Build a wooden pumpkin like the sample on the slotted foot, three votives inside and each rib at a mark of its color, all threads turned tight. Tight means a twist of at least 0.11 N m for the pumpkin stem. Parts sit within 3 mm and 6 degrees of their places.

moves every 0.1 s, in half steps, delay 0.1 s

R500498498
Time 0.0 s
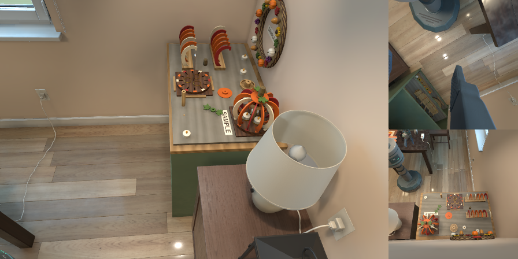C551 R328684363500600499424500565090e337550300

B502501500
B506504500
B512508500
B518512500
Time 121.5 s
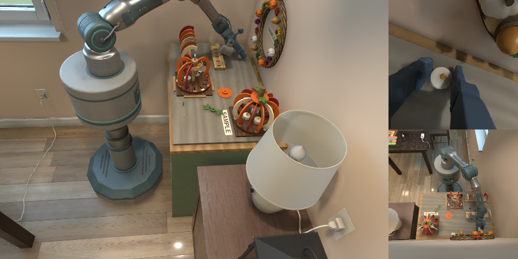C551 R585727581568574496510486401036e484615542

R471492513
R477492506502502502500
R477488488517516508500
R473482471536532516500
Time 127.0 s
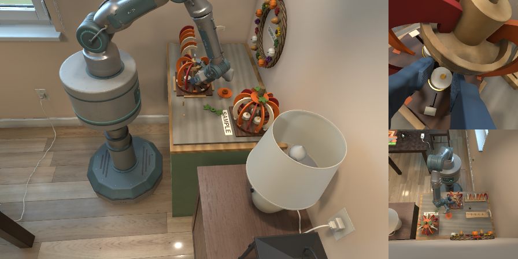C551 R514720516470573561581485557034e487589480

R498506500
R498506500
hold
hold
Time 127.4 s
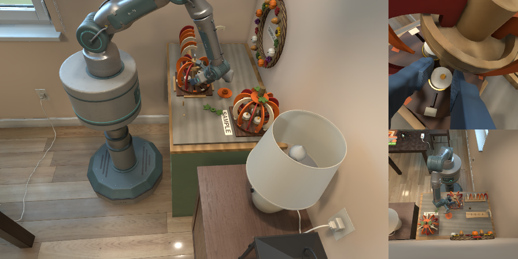C551 R514721516470573561581485557034e488590480

R498500502500500500510
R498500502500500500506
hold
hold
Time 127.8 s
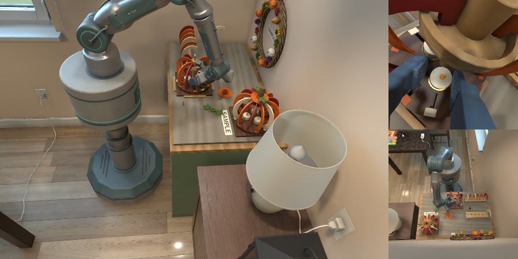C551 R514721516470573561581486557041e488591480

hold
R498496500
R500492502
R504482500
R507472493
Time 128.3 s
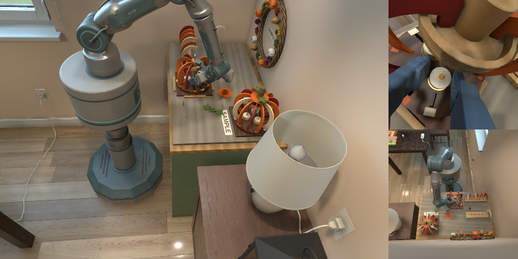C551 R514720516470573561581486557040e488590480

R511470487
R514472480
R518476476
R518476476
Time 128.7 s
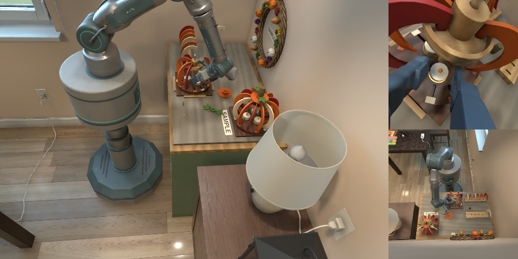C551 R517715513470573561581485557040e486587479

R518478476
R516478478
R513478485
R507476489
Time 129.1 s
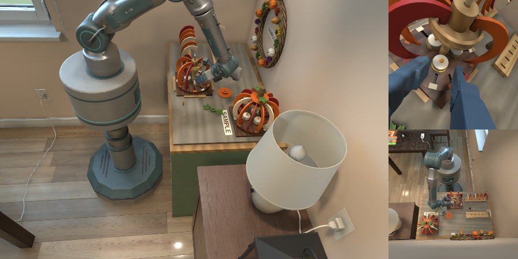C551 R521710508470573561581485557040e485587476

R502462496
R498442500
R493416509500496496500
R490400517497492490500
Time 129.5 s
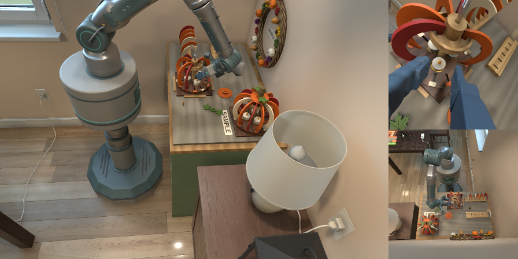C551 R522701507470573561581485557040e482582476

R479396532492484483500
R469406549488476477474
R459430569483466470500
R450456581480458464500
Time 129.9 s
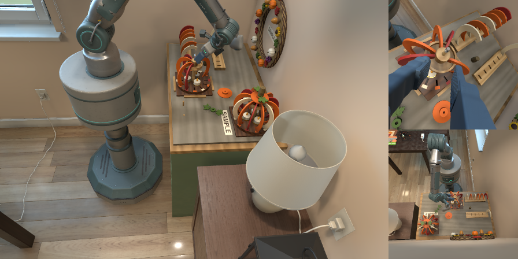C551 R517681515474582552569478569034e466566483

R445484590476452462500
R445506590474448464500
R445524590473448469500
R446536586473448473500
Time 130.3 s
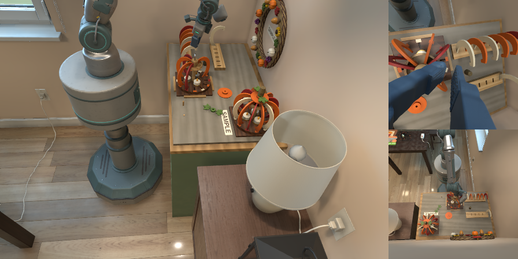C551 R505679534484595527533479592014e449555497

R450544579474452479500
R455548569476456484500
R467544552483468488500
R477534532489480493500
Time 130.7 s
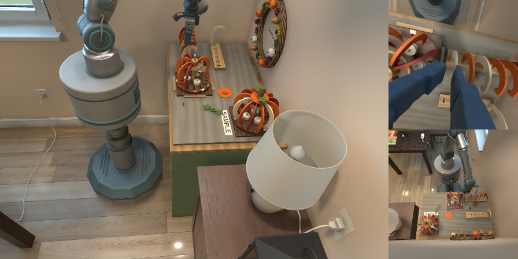C551 R495689550493600504497496600014e444555512

R487518511496490496500
R496504500
hold
hold
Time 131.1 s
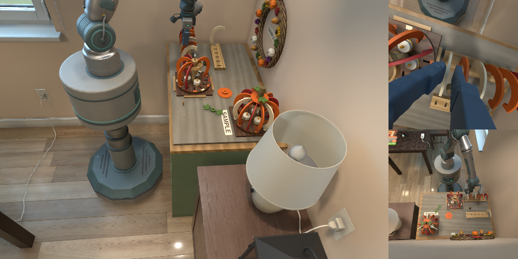C551 R493693553496600500490500599014e445557517

hold
hold
hold
R498498496
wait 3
R497502494500500502500
R497508490498500502500
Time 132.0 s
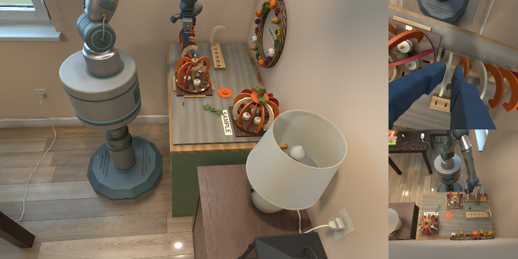C551 R493693553496600500490500600014e445557517

R497516492
R498520496
R498528498
R498534498
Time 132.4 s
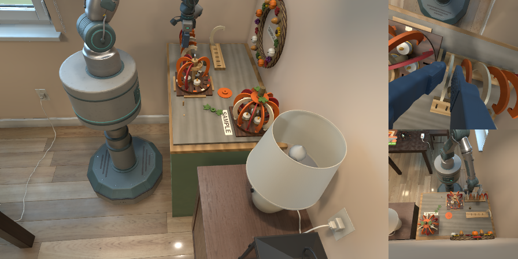C551 R493697552495600499490500600014e447559518

R498532498
R498522496
R498512496
R498504496
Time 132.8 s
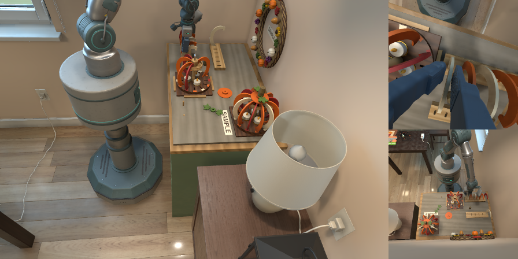C551 R493704552494600499490501600014e451562521

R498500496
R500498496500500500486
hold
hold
